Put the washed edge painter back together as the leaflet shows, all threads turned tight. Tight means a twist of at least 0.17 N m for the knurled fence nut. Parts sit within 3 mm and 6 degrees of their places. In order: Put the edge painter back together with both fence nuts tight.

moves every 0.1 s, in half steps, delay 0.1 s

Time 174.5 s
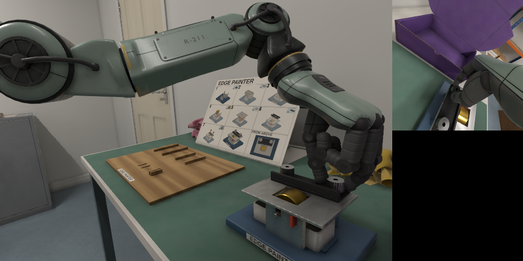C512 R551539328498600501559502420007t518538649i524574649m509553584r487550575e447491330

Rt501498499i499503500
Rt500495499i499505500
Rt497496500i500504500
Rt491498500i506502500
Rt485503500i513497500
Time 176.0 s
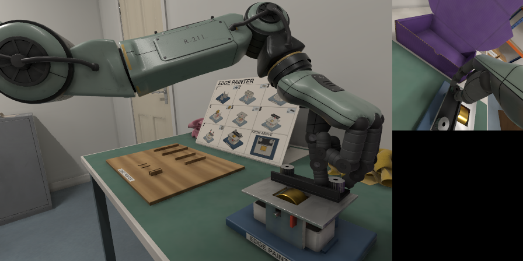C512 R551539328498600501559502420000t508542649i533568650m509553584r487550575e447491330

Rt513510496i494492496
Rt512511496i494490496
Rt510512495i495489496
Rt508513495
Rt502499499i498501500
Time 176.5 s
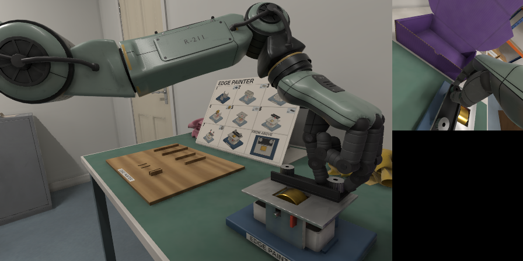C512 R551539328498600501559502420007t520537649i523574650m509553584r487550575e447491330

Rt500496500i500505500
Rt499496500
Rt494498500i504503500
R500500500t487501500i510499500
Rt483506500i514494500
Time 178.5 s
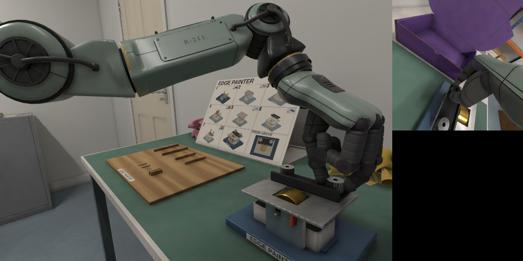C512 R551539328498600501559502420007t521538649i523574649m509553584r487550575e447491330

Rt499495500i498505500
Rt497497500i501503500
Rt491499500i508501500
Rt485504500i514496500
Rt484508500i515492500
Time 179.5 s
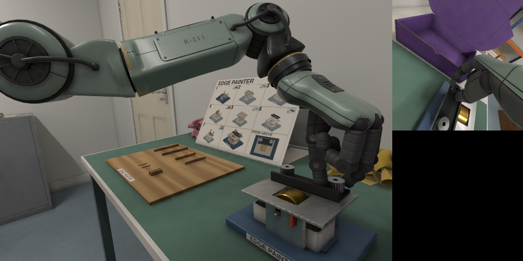C512 R551539328498600501559502420000t506543649i536567649m509553584r487550575e447491330

Rt510507498
Rt512507498i495494497
Rt512508497i495493496
Rt512509497i494493496
Rt512510496i493492496
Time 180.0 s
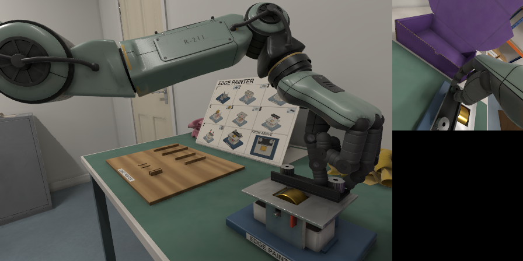C512 R551539328498600501559502420002t510540649i531570649m509553584r487550575e447491330

Rt512511496i494490496
Ri496489496
Rt508513496i498488497
Rt502499499i498502500
Rt500496500i499505500
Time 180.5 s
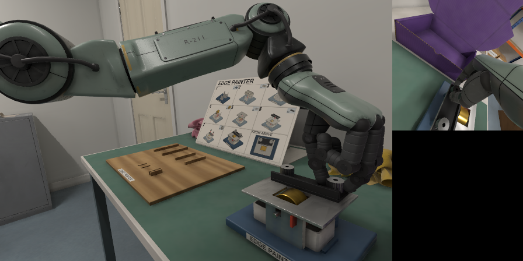C512 R551540328498600501559502420007t521537649i522574649m509553584r487550575e447491330

Rt498495500
Rt492497500i505502500
Rt486502500i511498500
Rt483507500i515493500
Rt488509500i512492500
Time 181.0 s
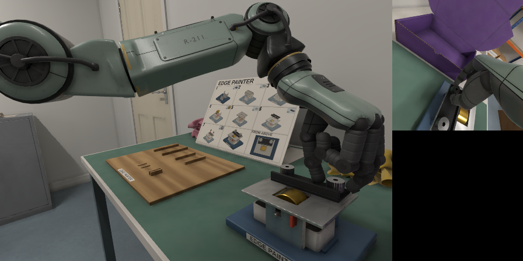C512 R551539328498600501559502420013t515533648i526578650m509553584r487550575e447491330

Rt496510499i504491499
Rt505511499i497490498
Rt509513498i494488496
Rt511508500i495492498
Rt510507499
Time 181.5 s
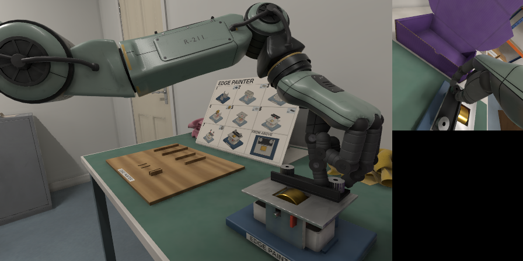C512 R551539328498600501559502420000t506544648i535567649m509553584r487550575e447491330

Rt511507498i495493497
Rt511508497i494493496
Rt512509497i493493496
Rt512510497i493492496
Rt512511496i494491496
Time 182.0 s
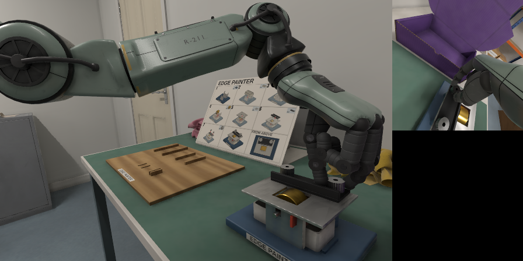C512 R551539328498600501559502420003t511540648i530571649m509553584r487550575e447491330

Rt511512496i495490496
Rt510513496
Rt504500500i498501500
Rt502497499i499504500
Rt501495499i499505500
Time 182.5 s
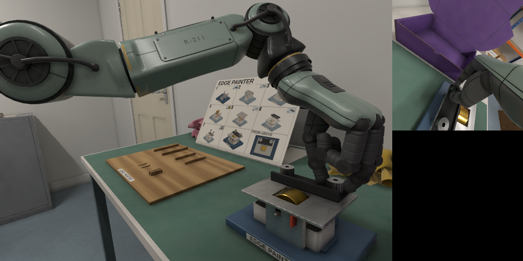C512 R551539328498600501559502420007t520537649i521575649m509553584r487550575e447491330

R500500500t497497500i503503500
Rt490500500i510500500
Rt484505500i514495500
Rt485509500i514492500
Rt492509500i507491499
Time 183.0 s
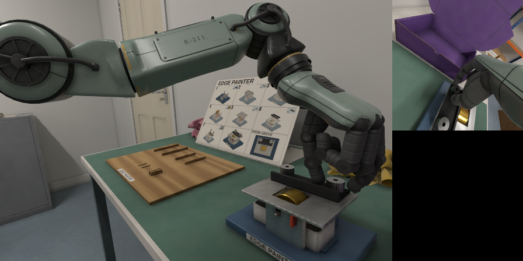C512 R551539328498600501559502420011t511535648i530578650m509553584r487550575e447491330

Rt502510500i500490499
Rt508512498i494488497
Rt509512498i493489497
Rt510508499i495493498
Rt510507499i495494497
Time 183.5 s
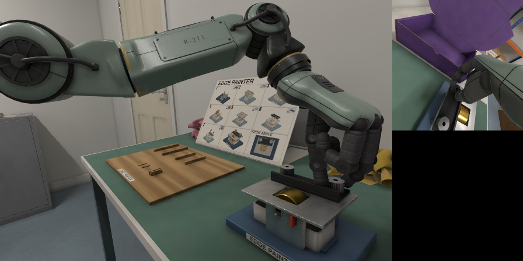C512 R551539328498600502559502420000t506543648i535567649m509553584r487550575e447491330

Rt512507498i495494497
Rt512508497i494494496
Rt513509497i494493497
Rt512510496i494492496
Rt512511496i495491496
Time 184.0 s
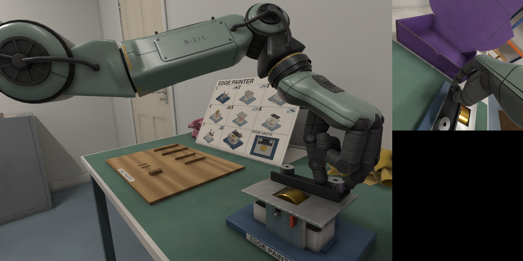C512 R552540328498600502560502420003t512539649i529571649m509553584r487550575e447491330

Rt510512496i496490496
hold
Rt503508498i499493498
Rt501499500i498502500
Rt501494500i498506500
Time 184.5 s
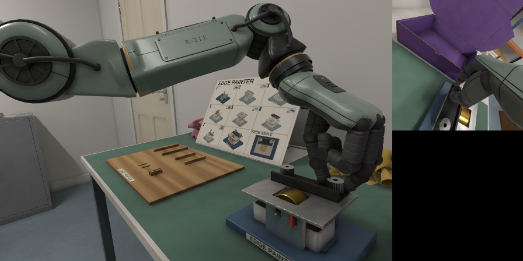C512 R552540328498600502560502420006t521538648i522573649m509553584r487550575e448491330

hold
hold
Rt499499500i501501500
Rt498500500
Rt500501500i499500500
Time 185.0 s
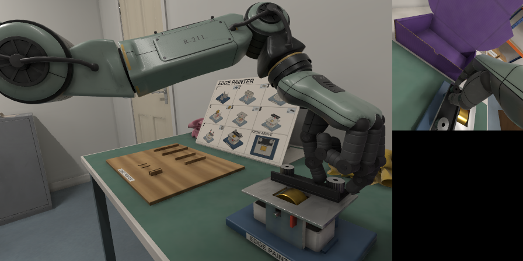C512 R551539328498600501559502420014t521533648i521579649m509553584r487550575e447491330

Rt499500500m500500502r500499502
Ri499501501m499500503r500498505
hold
R500494500t499502500i500499500m499500504
R500480500t500504500i501495500
R500472500m500500502
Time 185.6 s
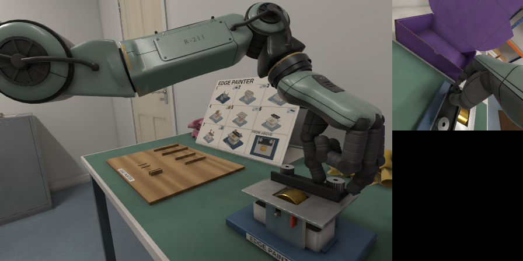C512 R551539328498600501559502420014t520533648i520580650m508553588r487548579e447491330

R498474501t500503500i500496500
R498482501t500503500i500496500
R500492500
Rt499503500
Rt500502500i501497499m500500499
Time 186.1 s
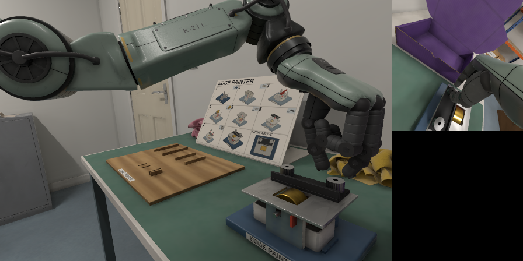C512 R551533328498600502559502420005t520538648i521573650m508553590r487548579e448490330

Rt500499500i500499500m500499500
Rt500497501i500503501m500500501
Rt499486503i500515503m499501511
Rt500472503i501527503m498515539
Rt500457499i506541500m499548555
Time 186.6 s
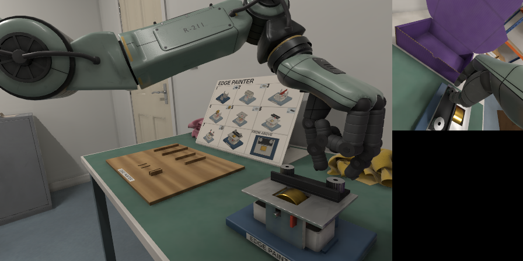C512 R551534328498600501559502420016t519531650i521581652m507552597r487548579e448490330

Rt501465498i507531499m499563546
Rt501478497i507521497m502551520
Rt500489498i504512497m502525503
Rm502514499
Rt500497499
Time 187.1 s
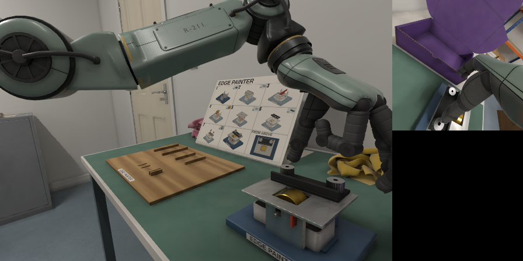C512 R551534328498600501559502420113t520489648i530623650m508618650r487548579e448490330

hold
Rt500501500i501499500m500501500
Rm500499500
hold
hold
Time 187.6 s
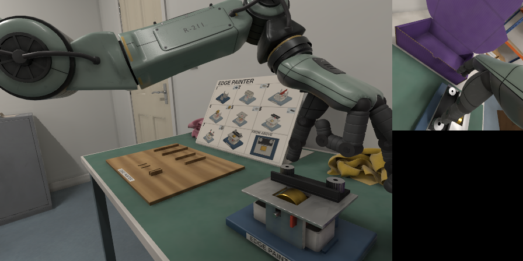C512 R551534328498600501559502420115t520489648i531624649m508624650r487548579e448490330

hold
R500494500500498500500t500507501i500495501m500496500
R500488500500496500500t500510501i500491501m500493500
R500488500500492500500t500512500i500489500m500490500
R498490501500488500500t500511500i500489500m500489500
R498492501500486500500t500511500i500490500m500489500
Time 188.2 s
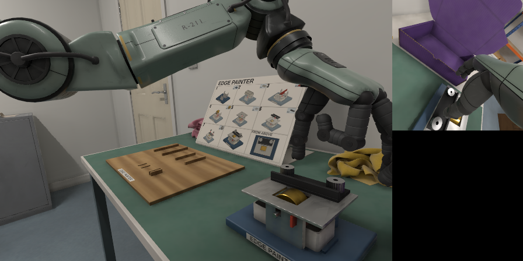C512 R551531328498600501563502423094t520501649i531613650m508616650r487548579e448490330

R499492502499486498500t500511500i500490500m500489500
R497494503499486498500t500511500i500490500m500489500
R497498503498484501500t500511500i500489500m500489500
R497498503500484500500t500510500i500489500m500489500
R496498501499486498500t500509500i500489500m500489500
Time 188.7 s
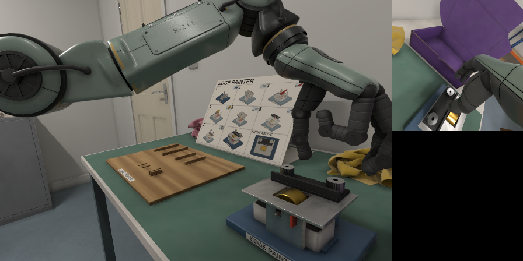C512 R551530329498600500574501433061t520517649i531596650m508598650r487548579e445495328

R496500501499486498500t500509500i500489500m500489500
R497500503500484500500t500509500i500493500m500489500
R496500501500484500500t500508500i500494500m500495500
R496502501500486500500t500502500i500495500m500495500
R496502501500486500500t500503500
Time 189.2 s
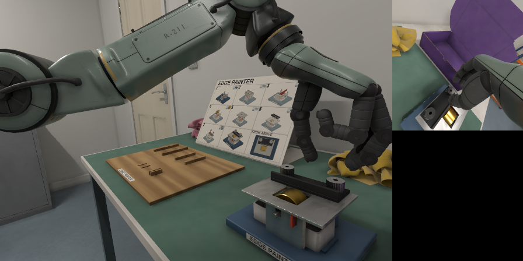C512 R550530329499600500583500444034t520530649i531583650m508583650r487548579e443499326

R496502501499484498500t500502499i500497499
R498504501499484498500t500501500i500500499
R498506501500484500500t500501500i500501500
R500506500500486500500
R499512498502486499500
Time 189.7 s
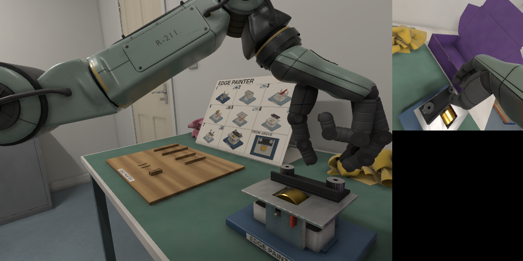C512 R549531329500600499590499457029t520532649i531580650m508581650r487548579e440503324

R503518497502484499500
R507522496500484500500
R507522496500488500500
R505522496501490502500
R503518497502492499500
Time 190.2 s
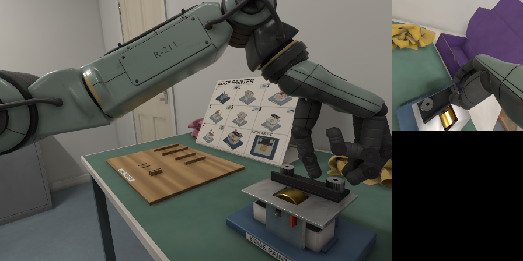C512 R550537328500600499595500469029t520532649i531581650m508581650r487548579e439505322

R503514497
R500508500500498500500
R500504500t499498500
Rt498498500
Rt498497501
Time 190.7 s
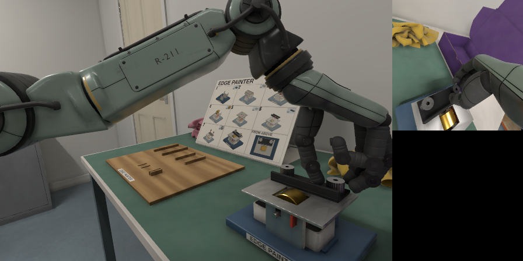C512 R551539328500600500596500473028t521534648i531581650m508581650r487548579e439505321

Rt498499501i500498500m500499500
Rt499503500i500494500m500495500
R498500499t499507500i500491500m500492500
Rt499505500i500494500m500490500
Rt499504500i500494500m500495500
Rt500504499i499496499m500499499
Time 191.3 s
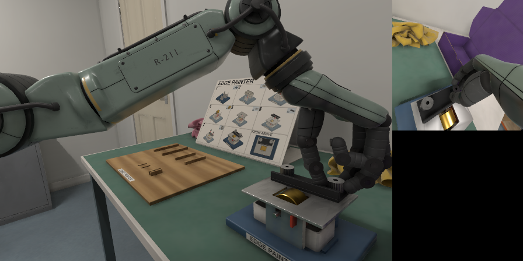C512 R551539328500600500596500473016t520537649i531573651m508573651r487548579e439506320

R498500501500502500500t501514496i498492498m500495497r500501497
R498500501500510500500t502520493i498490496m499492496r500500496
R500498500500516500500
R500498500500514500500t502520494i498488496m499490496r500500497
R500498500500510500500r500500497
R500498500500508500500t503520493i498488496r500500497
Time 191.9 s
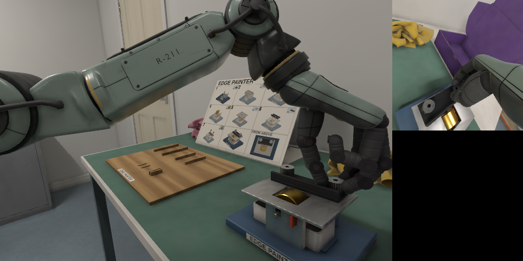C512 R551539328500600500593500464013t519540648i531572650m507572649r487548575e439505322

R500498500500506500500t503521493r500501497
R500498500500506500500m500490496r500501497
R500498500500508500500t504522493i497488496r500501497
R500498500498514501500t504522492r500501497
R500498500498518501500t505523492i497487496
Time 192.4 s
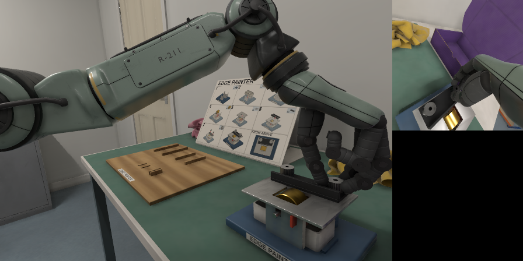C512 R551539328500600500591500458013t518540648i532572650m508572650r487549570e440504323

R500498500500520500500t506526490i497486495m500487494r500501498
R499498498500522500500t507527490r500502499
R499498498500522500500
R500498500500520500500
R500498500500520500500
